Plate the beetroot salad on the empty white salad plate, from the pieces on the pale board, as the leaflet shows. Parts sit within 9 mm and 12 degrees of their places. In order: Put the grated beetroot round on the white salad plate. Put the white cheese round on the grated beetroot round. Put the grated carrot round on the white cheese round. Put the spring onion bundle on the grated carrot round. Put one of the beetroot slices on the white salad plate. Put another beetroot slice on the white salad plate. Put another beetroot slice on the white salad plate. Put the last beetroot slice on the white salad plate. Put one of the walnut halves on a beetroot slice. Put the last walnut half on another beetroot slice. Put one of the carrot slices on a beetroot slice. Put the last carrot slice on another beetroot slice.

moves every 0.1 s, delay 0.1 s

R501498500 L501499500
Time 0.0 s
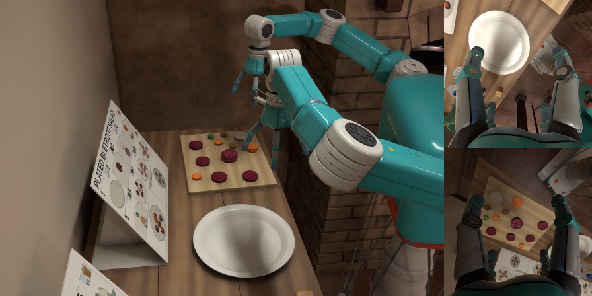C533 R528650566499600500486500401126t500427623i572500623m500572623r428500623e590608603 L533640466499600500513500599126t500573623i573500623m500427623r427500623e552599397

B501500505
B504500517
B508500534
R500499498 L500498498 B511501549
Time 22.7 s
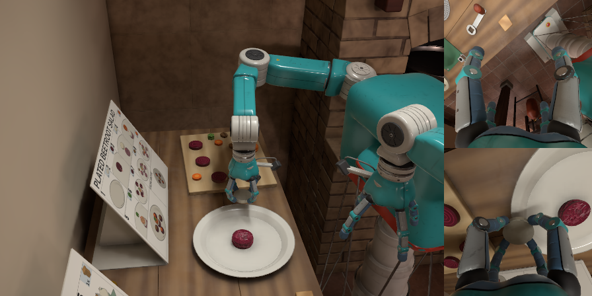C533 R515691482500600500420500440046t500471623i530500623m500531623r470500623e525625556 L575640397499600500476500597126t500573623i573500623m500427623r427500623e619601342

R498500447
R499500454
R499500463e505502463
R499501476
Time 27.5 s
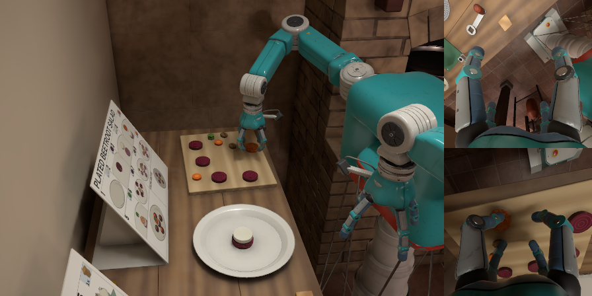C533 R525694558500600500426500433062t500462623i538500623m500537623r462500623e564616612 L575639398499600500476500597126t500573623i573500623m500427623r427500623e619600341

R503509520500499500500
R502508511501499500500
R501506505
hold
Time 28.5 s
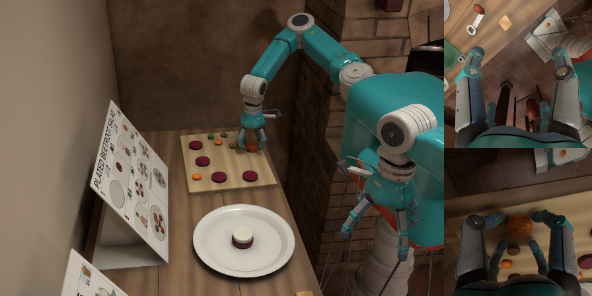C533 R526698566500600500426500432062t500462623i538500623m500537623r463500623e570615615 L575639398499600500476500597126t500573623i573500623m500427623r427500623e619600341

R503507498t500505500i495500500m500495500r505500500
R501505500t500505500i495500500m500495500r505500500
Rt500505500i495500500m500495500r505500500
Rt500505500i495500500m500495500r505500500
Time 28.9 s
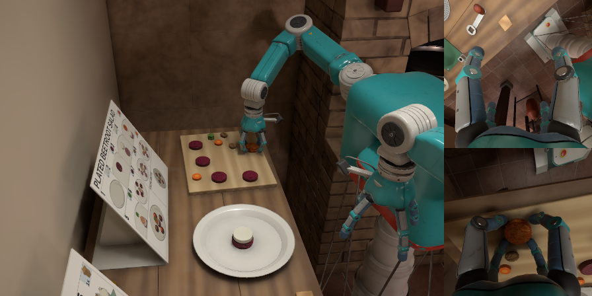C533 R527702565500600500426500432049t500469623i532500623m500531623r469500623e569617615 L575639398499600500476500597126t500573623i573500623m500427623r427500623e619600341

Rt500505500i495500500m500495500r505500500
R501499500t500505500i495500500m500495500r505500500
Rt500502499i498500499m500497499r502500499
Rt500504498i495500498m500494498r506500498
R501496500
R500492500
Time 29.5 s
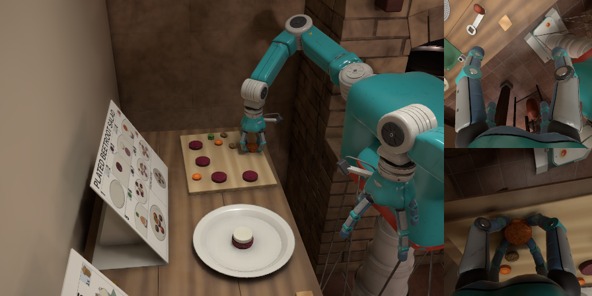C533 R527702565500600500426500432042t500472623i528500623m500528623r472500623e569617615 L575640398499600500476500597126t500573623i573500623m500427623r427500623e619600341

R500486498
R500481495
R498477485
R496476473e485497493
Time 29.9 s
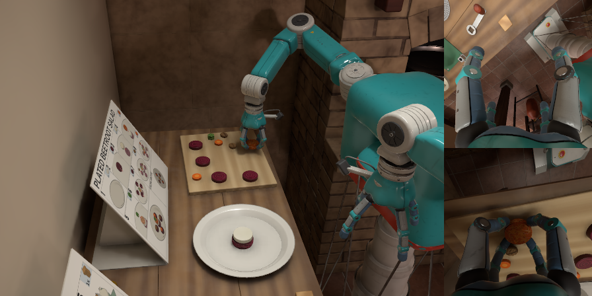C533 R527696564500600500426500432042t500473623i528500623m500528623r472500623e570615615 L575639398499600500476500597126t500573623i573500623m500427623r427500623e619600341

R495481460e472499486
R493486452
R493492449
R493496448
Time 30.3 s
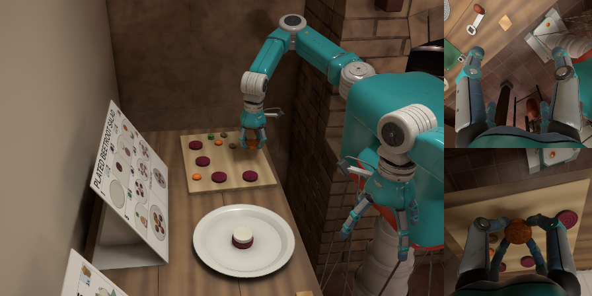C533 R525688548500600500426500432042t500473623i528500623m500528623r472500623e559615609 L575640397499600500476500597126t500573623i573500623m500427623r427500623e619600341

R493498447
R494498448
R494498448e466505459
R493499448e469504455
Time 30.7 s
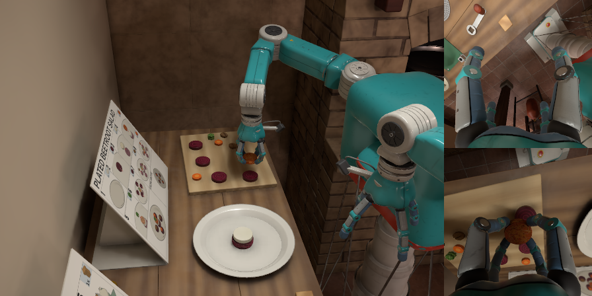C533 R522688525500600500426500432042t500473623i528500623m500528623r472500623e541619593 L575640397499600500476500597126t500573623i573500623m500427623r427500623e619600341

R493499448e473505454
R493499448e477505453
R493499448
R494499448
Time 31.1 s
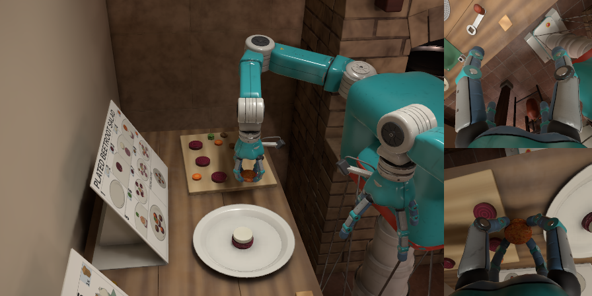C533 R519688502500600500426500432042t500473623i528500623m500528623r472500623e529621572 L575640398499600500476500597126t500573623i573500623m500427623r427500623e619600341

R494498447
R493498447499499501500
R493499448
R494500449
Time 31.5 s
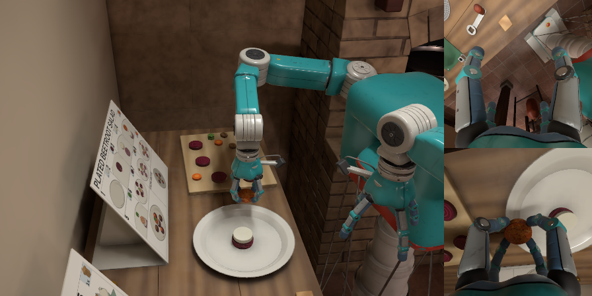C533 R517688479500600500427500432042t500473623i528500623m500528623r472500623e525624550 L575639397499600500476500597126t500573623i573500623m500427623r427500623e619600341

R495500456e503501456
R496501465
R497501477
R499501487
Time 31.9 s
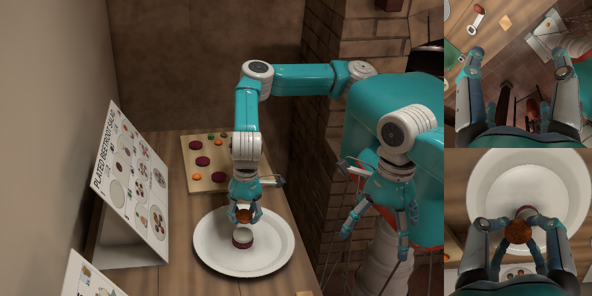C533 R515688459500600500427500432042t500473623i528500623m500528623r472500623e526625530 L575640397499600500476500597126t500573623i573500623m500427623r427500623e619600341

R500500494
hold
hold
hold
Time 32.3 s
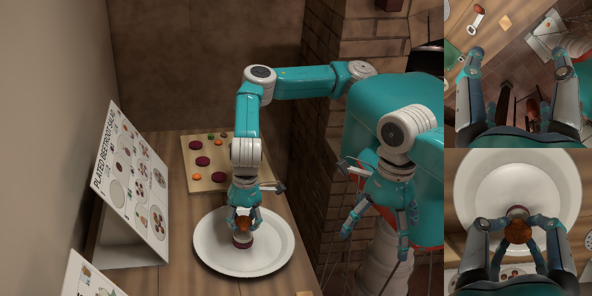C533 R514689455500600500427500432042t500473623i528500623m500528623r472500623e527626526 L575640397499600500477500597126t500573623i573500623m500427623r427500623e619600341

hold
R500506500
R500513500
R501515500
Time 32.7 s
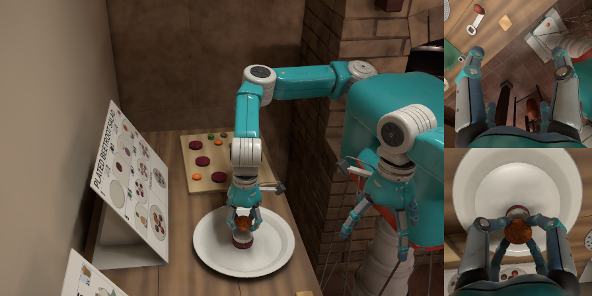C533 R514690455500600499427499432042t500473623i528500623m500528623r472500623e527627526 L575639397499600500476500597126t500573623i573500623m500427623r427500623e619600341

R501511501
R501508501
R501504500
hold
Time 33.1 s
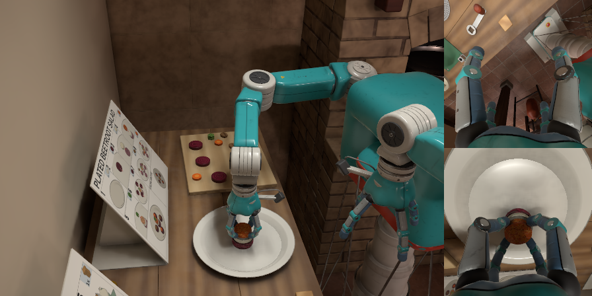C533 R514696456500600500427500432042t500473623i528500623m500528623r472500623e527631526 L575640397499600500476500597126t500573623i573500623m500427623r427500623e619600341

hold
Rt500502500i497500500m500496499r504500499
Rt500501500i499500500m500499500r501500500
Rt500499500i501500500m500501500r499500500
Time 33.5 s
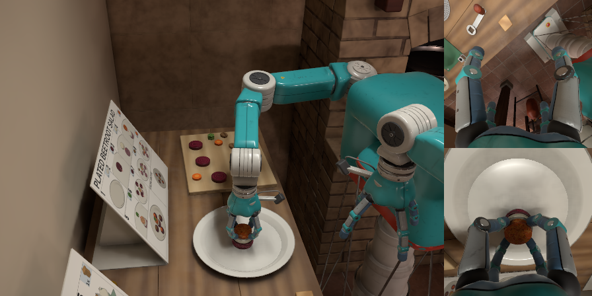C533 R514696455500600500427500432042t500473623i528500623m500528623r472500623e527631526 L575640398499600500476500597126t500573623i573500623m500427623r427500623e619600341

Rt500498500i502500500m500502500r498500500
R500497500t500497500i503500500m500503500r497500500
R500494501t500496500i504500500m500504500r496500500
R500489503
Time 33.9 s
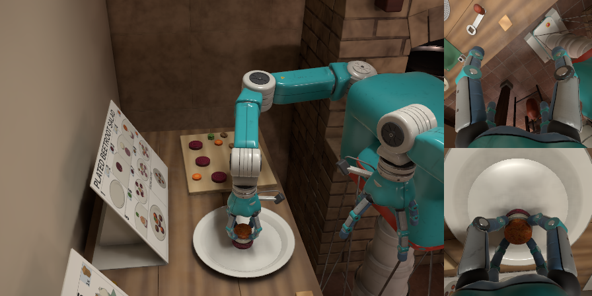C533 R514696455500600500427500432046t500470623i530500623m500530623r470500623e527631526 L575640397499600500476500597126t500573623i573500623m500427623r427500623e619600341

R500485508
R498485520501499500500t500499500
R496488533501498500500
R494492542500496500500e496492540
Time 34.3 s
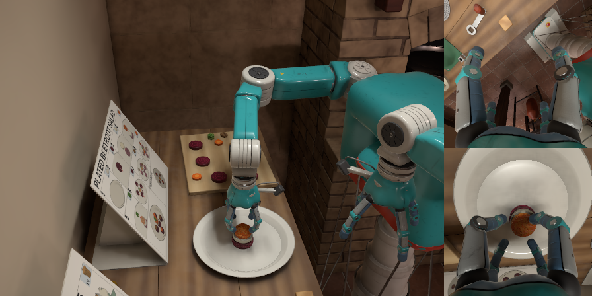C533 R513691460500600500427500431052t500467623i533500623m500533623r467500623e526628530 L575640397499600500476500597126t500573623i573500623m500427623r427500623e619600341

R493495547500495500500e498494544
R493496550500495499500e501494546
R493497550500495499500
R493498550500494500500
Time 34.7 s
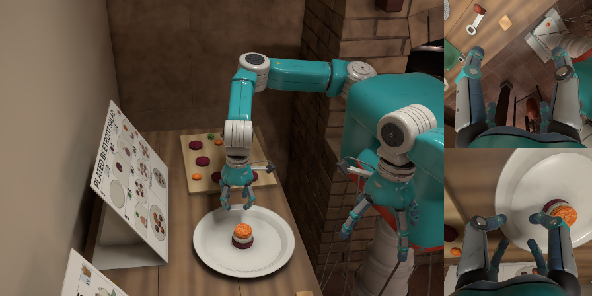C533 R510689479500600500432500427053t500467623i533500623m500533623r467500623e524625550 L575640397499600500476500597126t500573623i573500623m500427623r427500623e619600341

R493500550500494500500
R492499549500495500500
R493498549500495500500
R493498549501495500500
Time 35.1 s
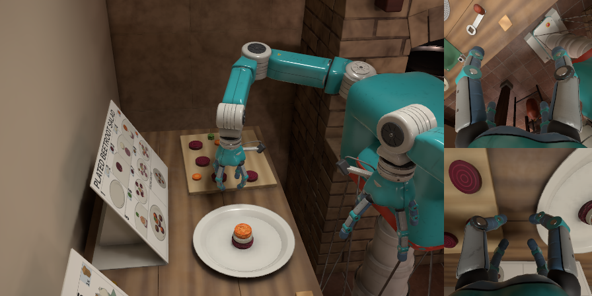C533 R506689501500600499438499421053t500467623i533500623m500533623r467500623e528624569 L575640398499600500476500597126t500573623i573500623m500427623r427500623e619600341

R493498549501495500500e518494535
R493499549500495500500e519493532
R493499549500495500500
R492499550500495500500
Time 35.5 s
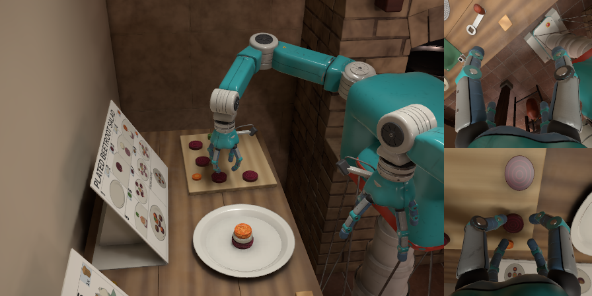C533 R502689523500600500445500417053t500467623i533500623m500533623r467500623e536622586 L575640397499600500476500597126t500573623i573500623m500427623r427500623e619600341

R492499550500495500500
R492498550500495500500
R493499550500494500500
R493499549500494500500
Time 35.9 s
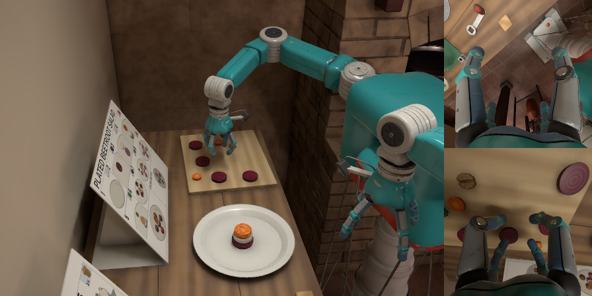C533 R498689545500600500451499413053t500467623i533500623m500533623r467500623e545621598 L575640397499600500476500597126t500573623i573500623m500427623r427500623e619600341

R492500549501495500500
R492501549501495500500
R493504549500495500500e513497510
R494508543500495500500
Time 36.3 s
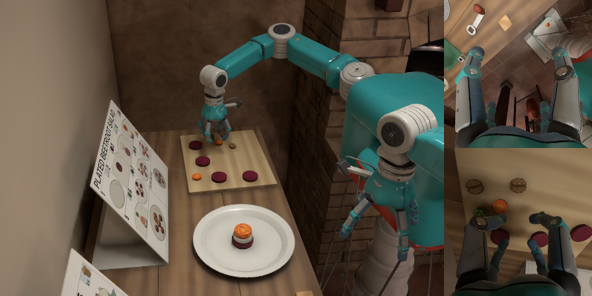C533 R494690566500600500459500409053t500467623i533500623m500533623r467500623e553621605 L575640397499600500476500597126t500573623i573500623m500427623r427500623e619600341

R495511537500495500500
R497514525500495500500
R498514515500495501500
R499511507501496501500
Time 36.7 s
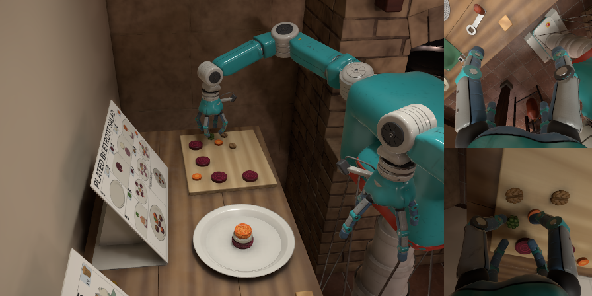C533 R491695582500600499466500406053t500467623i533500623m500533623r467500623e556621608 L575640398499600500476500597126t500573623i573500623m500427623r427500623e619600341

R500507503501497500500
hold
hold
hold
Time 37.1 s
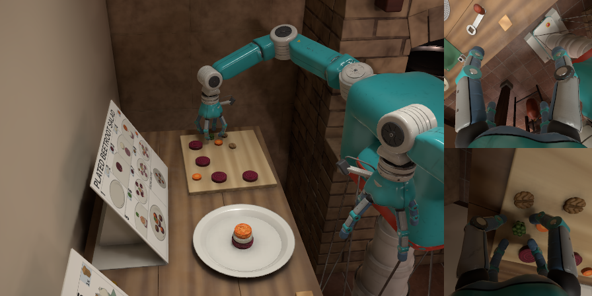C533 R491698584500600500470500404053t500467623i533500623m500533623r467500623e555623608 L575640398499600500476500597126t500573623i573500623m500427623r427500623e619600341

hold
hold
R500503499t500506500i495500500m500494500r505500500
R500507498
R501507498t500506500i495500500m500494500r505500500
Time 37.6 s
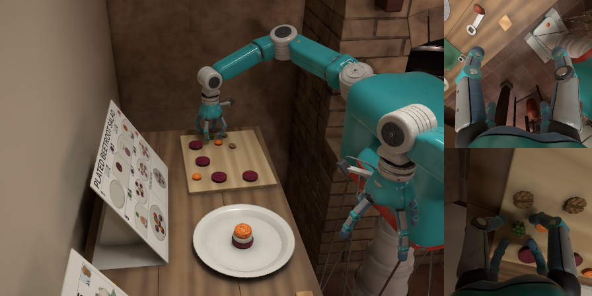C533 R491700584500600500470500404048t500470623i531500623m500531624r469500623e555623608 L575639398499600500476500597126t500573623i573500623m500427623r427500623e619600341

R501504500t500506500i495500500m500494500r505500500
R501502500t500506500i495500500m500494500r505500500
Rt500506500i495500500m500494500r505500500
Rt500506500i494500500m500494500r505500500
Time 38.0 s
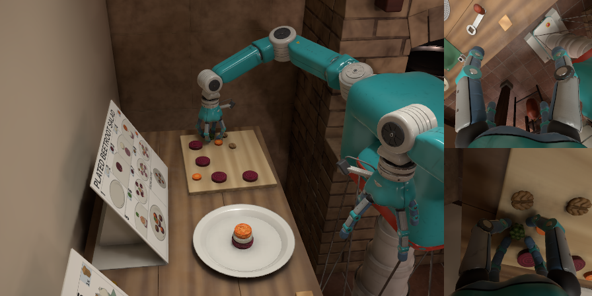C533 R491701583500600500470500404034t500477623i525500623m500525624r474500623e554624608 L575639397499600500476500597126t500573623i573500623m500427623r427500623e619600341

R501500501500500500500t500506500i494500500m500494500r506500500
Rt500506500i494500500m500494500r506500500
Rt500506500i494500500m500494500r506500500
Rt500501500i494500500m500499500r506500500
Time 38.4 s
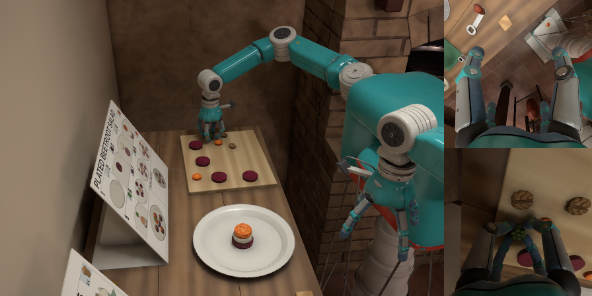C533 R490701583500600500470500404023t500484624i519500624m500520624r480500623e555624608 L575640397499600500476500597126t500573623i573500623m500427623r427500623e619600341

Rt500500499i494500500m500499499r506500500
Rt500505497i495500497m500493497r505500497
R501500501t500507498i494500497m500491497r505500497
R501498501t500506498r505500497
R501493501m500492497
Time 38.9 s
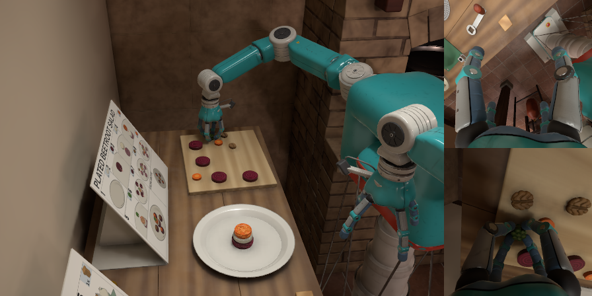C533 R490701583500600500470500404021t500485623i517500624m500519624r482500623e555624608 L575640397499600500476500597126t500573623i573500623m500427623r427500623e619600341

R500486499
R501479496i494500497
R502473489500501500500
R504469479500503500500
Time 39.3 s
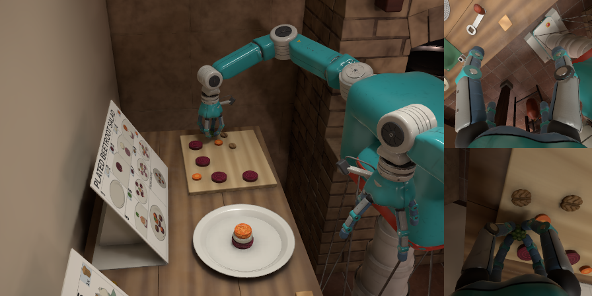C533 R491696583500600500470500405020t500485624i517500624m500519624r482500623e555622608 L575640398499600500476500597126t500573623i573500623m500427623r427500623e619600341

R506473467500505500500
R508479457500506500500
R508487450500506500500e486495488
R508493449500506500500e483496485
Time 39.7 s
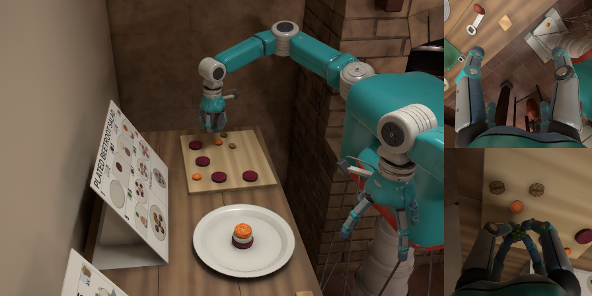C533 R493685569500600500464500407020t500485624i517500623m500519624r482500623e554619606 L575639398499600500476500597126t500573623i573500623m500427623r427500623e619600341

R509496448500506500500
R510498449500506500500
R509498447499506500500
R509499448499506500500
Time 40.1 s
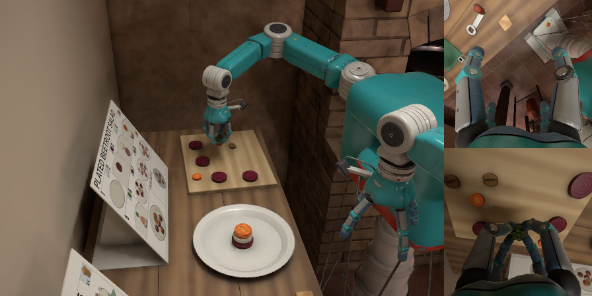C533 R497684547500600501456500410020t500485624i517500623m500519624r482500623e546619599 L575640398499600500476500597126t500573623i573500623m500427623r427500623e619600341

R509499449500506500500
R509498449500506500500e477501468
R509498448499506500500e478499465
R509498448499506500500
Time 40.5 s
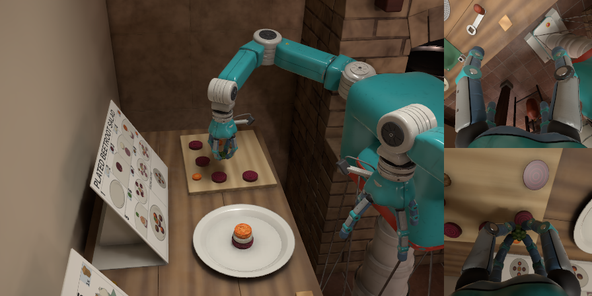C533 R501684524500600500448500415020t500485624i517500623m500519624r482500623e536620586 L575639398499600500476500597126t500573623i573500623m500427623r427500623e619600341

R509499448500506500500
R509499448500506500500
R509499449500506500500
R509498449499506500500
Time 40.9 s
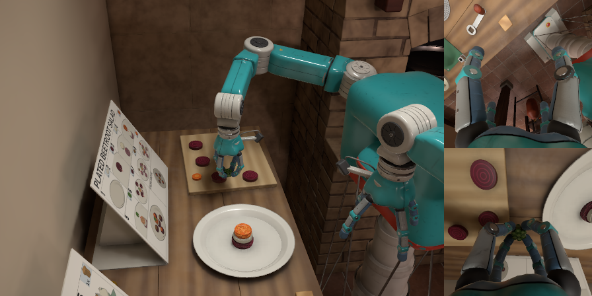C533 R506684501500600500440500420020t500485624i517500623m500519624r482500623e528621569 L575640397499600500476500597126t500573623i573500623m500427623r427500623e619600341

R509498449499506500500e491501453
R509499448500506501500e494500452
R510500448500506501500e497501451
R509499450500506500500
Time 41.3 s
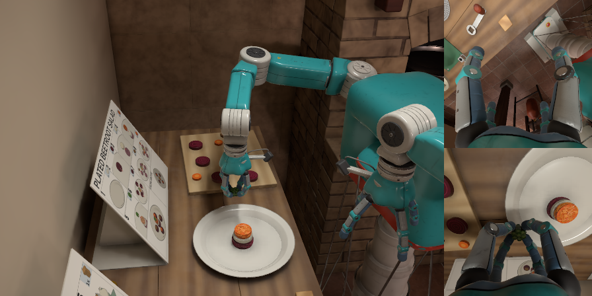C533 R510684478500600500433500426020t500485624i517500623m500519624r482500623e525622549 L575640397499600500476500597126t500573623i573500623m500427623r427500623e619600341

R508500457500506500500
R507501464499505500500
R504501476499504501500
R503501487499503501500
